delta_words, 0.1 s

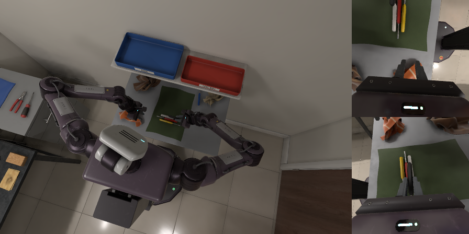R 13 1216 343, -63 74 24, 35 -1 94, 14. L -223 1179 349, 25 97 -7, -29 0 -96, 26. Base. Camera 2041, 0 96 28, 100 0 0

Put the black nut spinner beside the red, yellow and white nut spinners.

R left 36 near 1 ccw 2 close 5 L right 0
